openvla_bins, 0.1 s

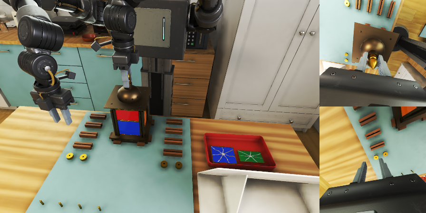R -333 45 644, -1 77 63, 97 16 -19, 36. L -115 -90 671, -1 78 63, 10 -63 77, 29. Base. Camera 610, 1 -78 -63

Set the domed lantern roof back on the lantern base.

127 142 130 127 122 123 83 128 128 128 128 128 128 0 128 128 128
